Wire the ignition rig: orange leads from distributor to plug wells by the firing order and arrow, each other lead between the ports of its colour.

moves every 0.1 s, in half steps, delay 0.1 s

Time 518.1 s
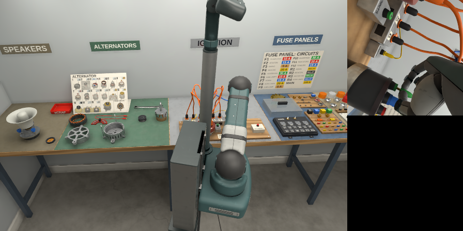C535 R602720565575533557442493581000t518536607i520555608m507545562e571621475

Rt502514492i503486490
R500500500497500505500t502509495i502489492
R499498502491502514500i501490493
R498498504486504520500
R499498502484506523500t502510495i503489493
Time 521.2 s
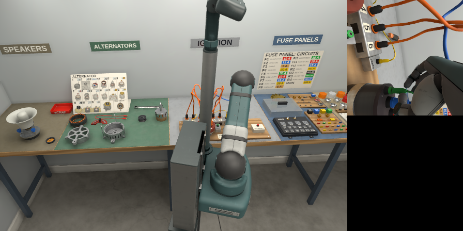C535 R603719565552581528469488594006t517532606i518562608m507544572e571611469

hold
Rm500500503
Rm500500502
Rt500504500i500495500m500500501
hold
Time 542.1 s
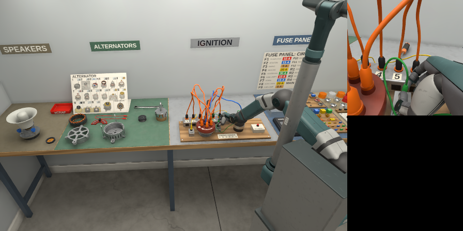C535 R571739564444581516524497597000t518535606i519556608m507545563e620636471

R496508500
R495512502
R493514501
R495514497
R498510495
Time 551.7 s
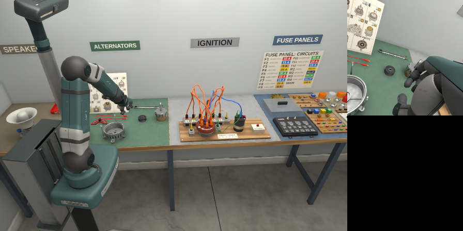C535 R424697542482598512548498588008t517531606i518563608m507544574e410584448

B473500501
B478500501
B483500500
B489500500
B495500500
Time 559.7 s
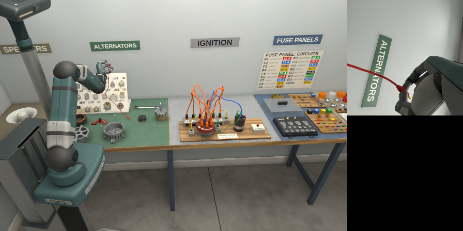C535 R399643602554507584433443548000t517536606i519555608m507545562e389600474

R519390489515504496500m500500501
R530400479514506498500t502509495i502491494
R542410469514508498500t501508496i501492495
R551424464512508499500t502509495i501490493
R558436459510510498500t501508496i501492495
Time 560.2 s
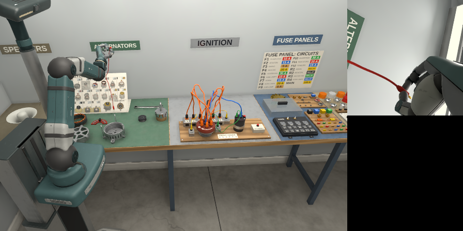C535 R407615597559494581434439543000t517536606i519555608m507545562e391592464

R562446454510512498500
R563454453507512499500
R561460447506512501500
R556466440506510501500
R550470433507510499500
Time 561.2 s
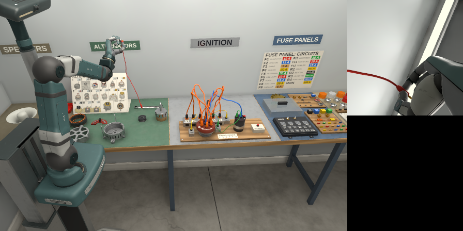C535 R434596562572484567442434547000t518536606i519554608m507545562e393580437

R525496412504510500500t502516491i504485489
R525496412504510500500t502517490i503484488
R522496413504510502500
R523496411504510502500
R520498432502510501500
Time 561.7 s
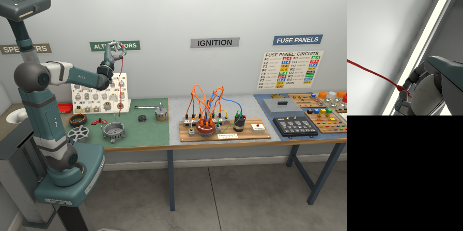C535 R439595538578482560446432549000t518536606i519555608m507545562e388578420

R511500468
R507500495500502500500t502515492i504485489
Rt501511494i502488492m500500499
Rt501506497i502492495
hold
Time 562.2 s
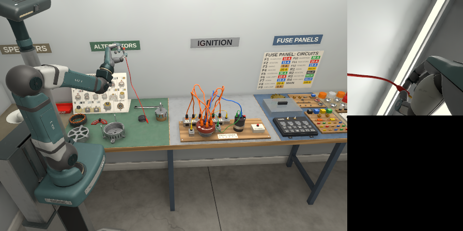C535 R441595532580482558448431551000t518536606i520555608m507545562e386578413

hold
Rm500500501
hold
hold
hold
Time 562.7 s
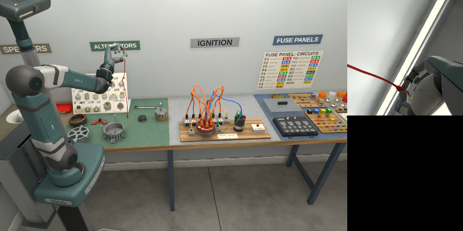C535 R441595531580482558448431551000t518536606i520554608m507545562e386578413

hold
hold
hold
hold
hold
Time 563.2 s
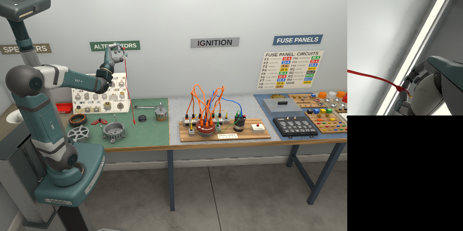C535 R441595531580482558448431551000t518536606i520554608m507545563e386578413

hold
hold
hold
hold
hold
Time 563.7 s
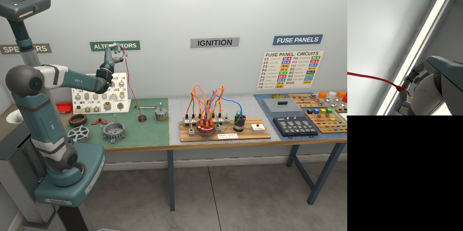C535 R441595531580482558448431551000t518536606i520554608m507545563e386578413

hold
hold
hold
hold
hold
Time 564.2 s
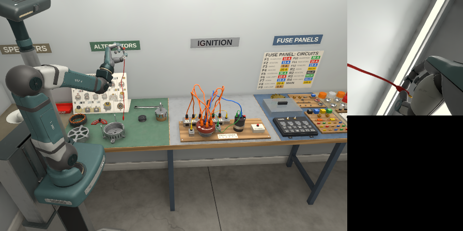C535 R441595531580482558448431551000t518536606i520554608m507545563e386578413

hold
hold
hold
hold
hold
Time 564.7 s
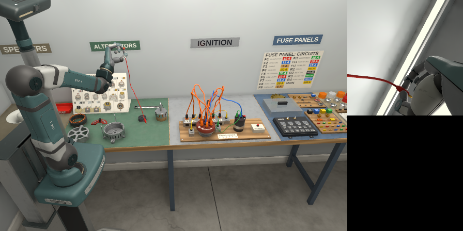C535 R441595531580482558448431551000t518536606i520554608m507545563e386578413

hold
hold
hold
hold
hold
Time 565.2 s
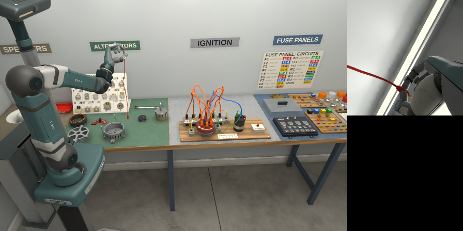C535 R441595531580482558448431551000t518536606i520554608m507545563e386578413

hold
hold
hold
hold
hold
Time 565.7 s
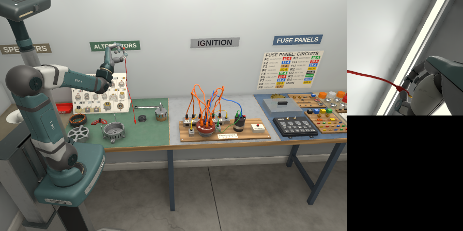C535 R441595531580482558448431551000t518536606i520554608m507545563e386578413

hold
hold
hold
hold
hold
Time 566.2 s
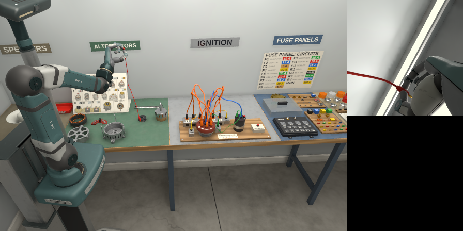C535 R441595531580482558448431551000t518536606i520554608m507545563e386578413

hold
hold
Rt502507497i500492494
hold
hold
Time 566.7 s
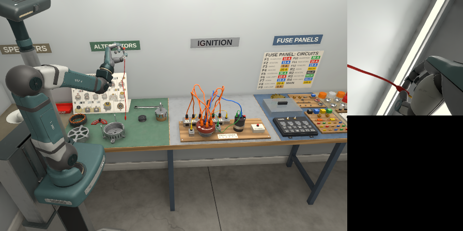C535 R441595531580482558448431551000t518536606i519554608m507545563e386578413

hold
hold
hold
hold
hold
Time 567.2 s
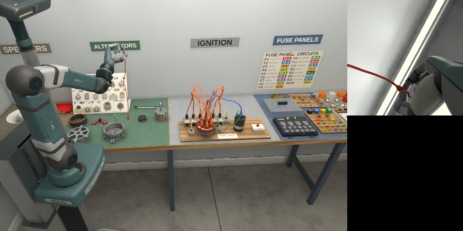C535 R441595531580482558448431551000t519536606i519554608m507545563e386578413

hold
hold
hold
hold
hold
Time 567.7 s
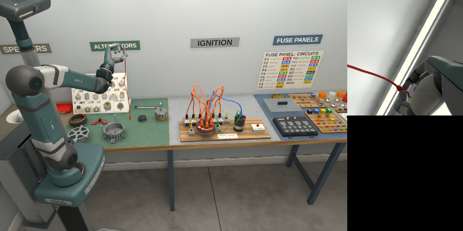C535 R441595531580482558448431551000t519536606i519554608m507545563e386578413

hold
hold
hold
hold
hold
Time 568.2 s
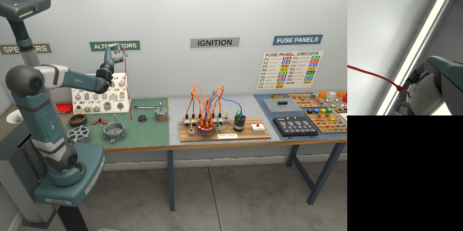C535 R441595531580482558448431551000t519536606i519554608m507545563e386578413

hold
hold
hold
B504500500
B510500500
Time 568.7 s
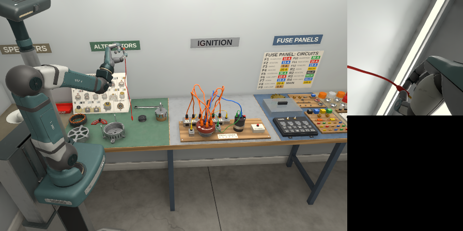C535 R441595531580482558448431551000t519536606i519554608m507545563e386578413

B516500500
B522500499
B527500499
B533500499
B538500499
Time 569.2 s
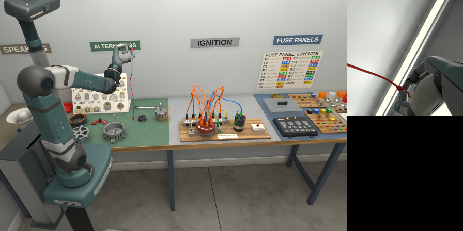C535 R453595530580482557448431551000t519536606i519554608m507545563e395578412

B543500498
B548500498
B552500498
Rt500507498 B556500498
B560500497
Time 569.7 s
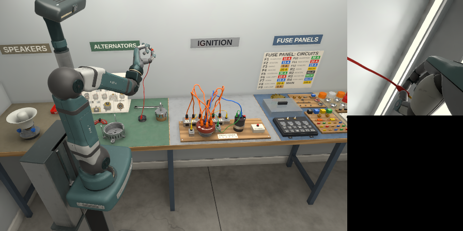C535 R479595525580482557448431551000t519536606i519554608m507545563e420578408

B563500497
B565500497
B568500497
B570500497
B572500498
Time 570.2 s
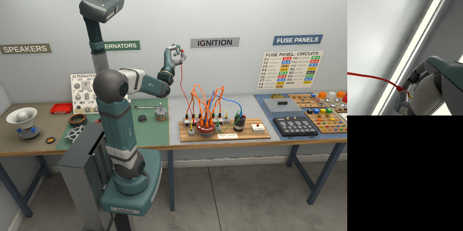C535 R516595519581482556449431551000t518536606i519555608m507545563e454578402

B572500498
B573500497
B573500497
B572500497
B570500497
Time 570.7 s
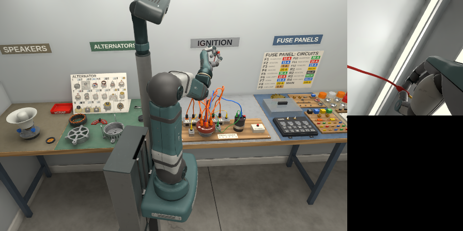C535 R557595512581482556449431552000t518536606i519555608m507545563e494578396

B569499497
B567499497
B564500499
B561500500
B558500499
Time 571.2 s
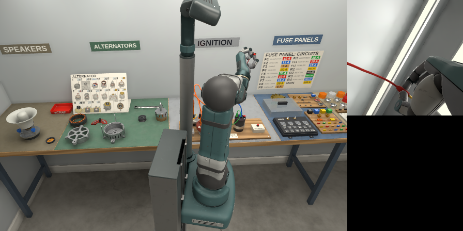C535 R594595505582482555450431552000t518536606i519555608m507545563e531578389

B554500498
B550500498
B545500498
B540500498
B535500499
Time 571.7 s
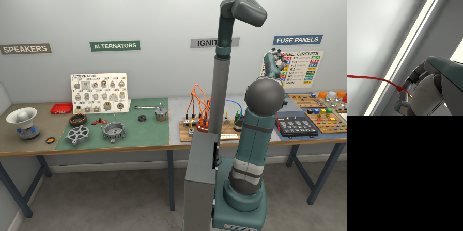C535 R622595499582482554450431553000t518536606i519555608m507545563e560578384

R498500499 B530500499
B524500499
B518500499
B513500500
B507500500
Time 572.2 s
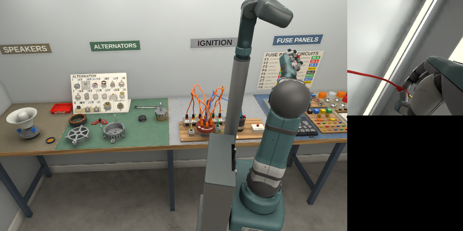C535 R636595496582482554450431553000t518536606i519555608m507545563e575578381

B505500503
B510500513
B522500526
B535501539
R507502499 B545502551
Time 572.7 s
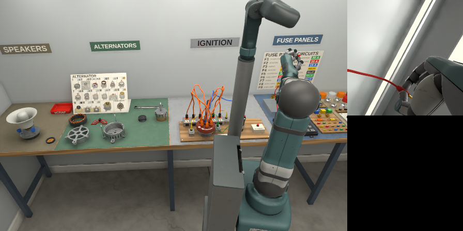C535 R637595498579482558447431550000t518536606i519555608m507545563e581578380

R502500501 B552503560
B558503565
R499500502 B562504569
B564504571
B563504569
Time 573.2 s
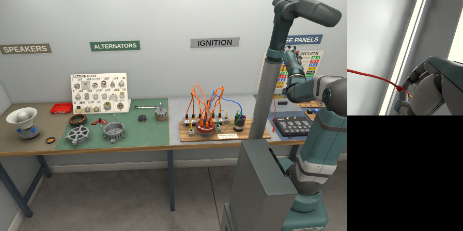C535 R639595511563482576437431536000t518536606i519555608m507545563e612578382

B559503564
B552503558
B544502551
B535502539
R498500499 B524501526
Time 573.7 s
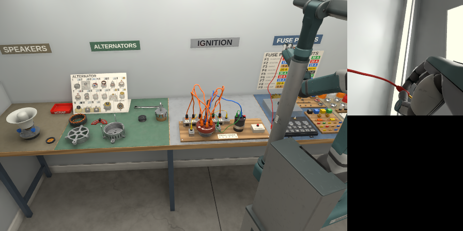C535 R639595523544482588430431521000t518536606i519555608m507545563e642578391

B512501513
R499498497
hold
hold
R502500501
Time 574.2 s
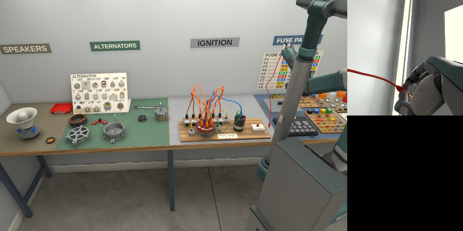C535 R639595524541482589430431518000t518536606i519555608m507545563e648578394

hold
hold
hold
hold
B500500500
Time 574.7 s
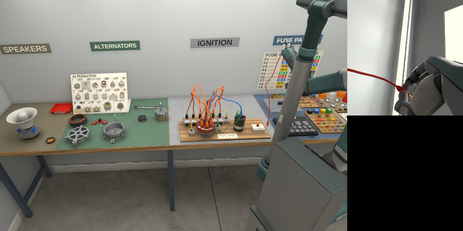C535 R639595524541482589430431518000t518536606i519555608m507545563e648578394

hold
hold
R500522500498492513500
R499556502498480532500
R496576503498472546500
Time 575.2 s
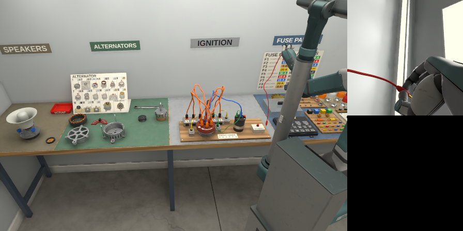C535 R638599524538485591434426516000t518536606i519555608m507545563e648578395

R497582505498470550500
R498582504496470549500
R498582504494470548500
R496582503494470548500
R495582502494470548500
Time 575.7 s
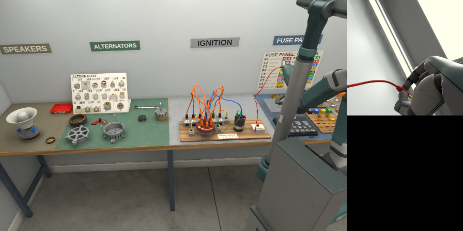C535 R636622526513502599471404505000t518536606i519555608m507545563e647579413

R494582499493470548500
R494582499490470548500t500506497i502491494
R494582499490470548500
R493582501490470548500
R493582505487472549500
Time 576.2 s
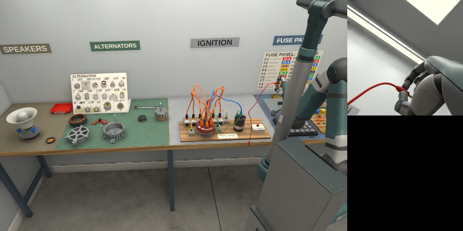C535 R633645525481509598515402512000t518536606i520554608m507545563e645586435

R491582509485472548500
R492580512482474547500
R490582515479476548500
R490580520477476549500
R490580520477478549500
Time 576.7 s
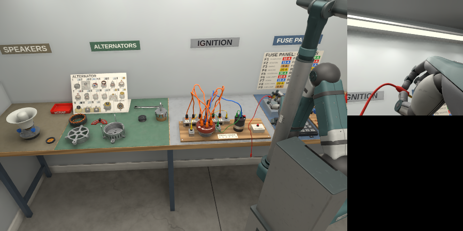C535 R630668528453509588551422535000t518536606i520554608m507545563e644599455

R489580523475480548500t500508497
R486580529475482548500t500507497
R483574534475484543500t501509496i501490493
R483568540473488538500t501511495i501489492
R483558545474490532500t501513494i502487491
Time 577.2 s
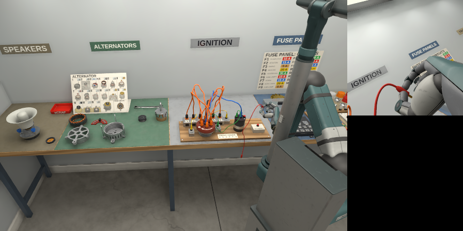C535 R625689536435503576569460560000t517536606i520554608m507545563e641613468

R482552547475492528500t502514492i503486489
R480548546476494526500t502516491i503484488
R482546547477494524500i504483487
R482544547478496523500t502516491
R482544547479498521500
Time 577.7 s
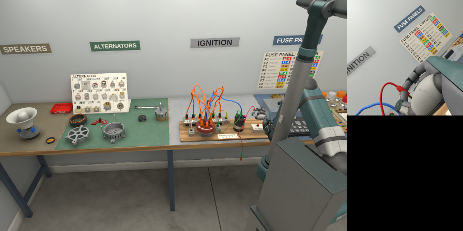C535 R619703549430501571571494570000t517536606i519554608m507545563e638621472

R485538546484498515500
R487528540490498506500
R490522535494500504500
R491516533497500501500
R491514531t502514493i504485489
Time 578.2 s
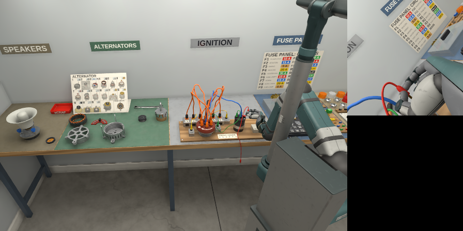C535 R614712561428501570569509571000t517536606i519554608m507545563e636627475

R492514530500500500500t501510495i503488492m500500499
R494510522500500500500t501506497i502492494
hold
hold
Rm500500501
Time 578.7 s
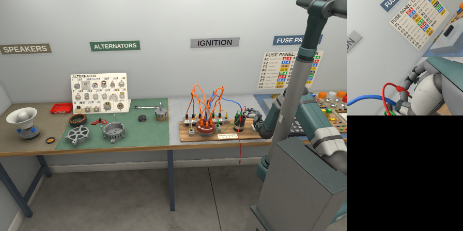C535 R612715566428502569569509572000t518536606i520554608m507545562e635632477

hold
hold
hold
hold
hold
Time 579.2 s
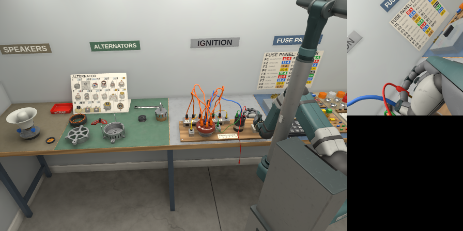C535 R612715566428502569569509572000t518536606i520554608m507545563e635632477

hold
R500502500
R500508500
R499514502
R497516501
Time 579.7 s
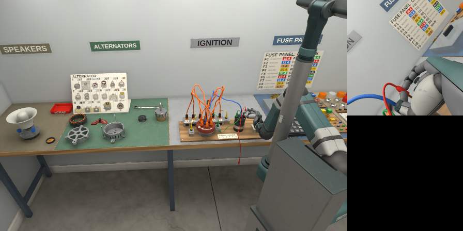C535 R612716566428502569569509572000t518536606i520554608m507545563e635633478

R497516501
R500510500500500500500
hold
R500500500
hold
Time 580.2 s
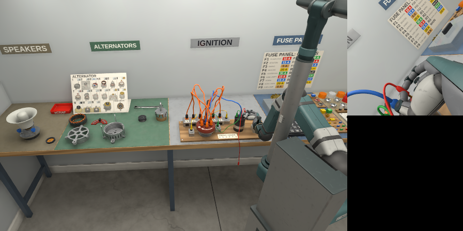C535 R612719566428502569569509572000t518536606i520554608m507545563e635636479

hold
hold
hold
hold
hold
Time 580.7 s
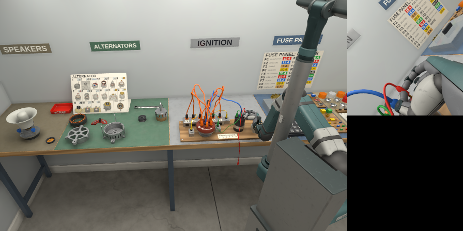C535 R612719567428502569569509572000t518536606i520554608m507545563e635636479

hold
hold
R502502501
hold
R501502498
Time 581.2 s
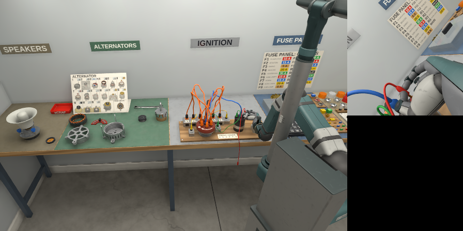C535 R612719567428502569569509572000t518536606i520554608m507545563e635636479

R501502498
R500504500
R500504500
hold
R501504498
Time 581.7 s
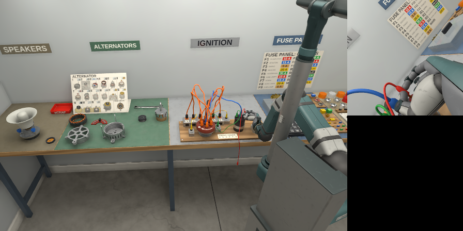C535 R612720567428502569569509572000t518536606i520554607m507545563e635637479

Rt501509496i501490493
Rt502511495i502489492
Rt502513494i502487491
Rt502514493i503486490
Rt503516492i504484488
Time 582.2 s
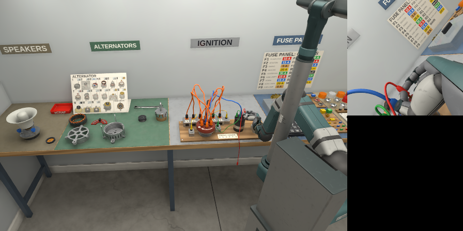C535 R612720567428502569569509572000t518536606i519554608m507545563e635637479

Rt503516491i504483487
hold
hold
hold
R502502496
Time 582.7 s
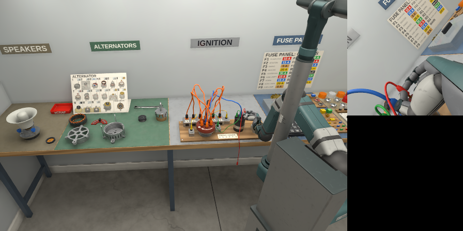C535 R612720567428502569569509572000t518536606i519555608m507545563e635637479

R501502494
R501502494
hold
R502504496
R502506496
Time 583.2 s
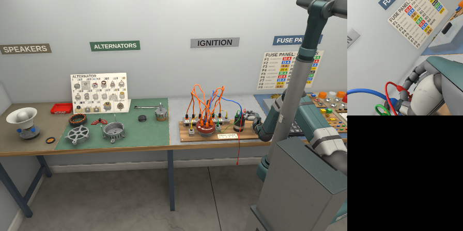C535 R612720567428501569569508572000t518537606i519555608m507545563e635637479

hold
hold
R501504494488500488500t502517490i504482485
R502502492476498475500t502518489i504481484
R503500490473496474500
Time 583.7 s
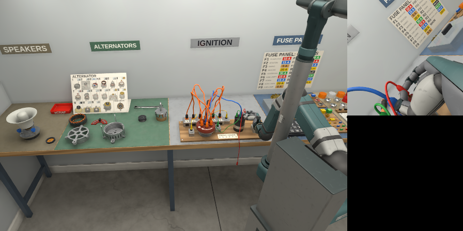C535 R612720567428510569569508572000t518537606i519555608m507545563e635635478

R504502491473496474500
R503502493472494471500
R506502492472492471500
R506500492471492473500
R507502490474492476500
